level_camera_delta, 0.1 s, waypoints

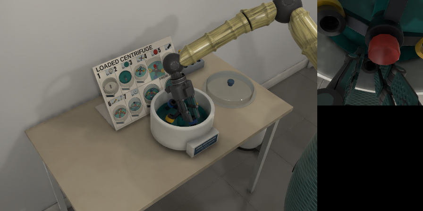R 145 1018 1014, 33 85 -40, 79 -2 61, 27. Base. Camera 1146, 1 69 72, 100 -1 0

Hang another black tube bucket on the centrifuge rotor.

R500500499500500500508 B500500500
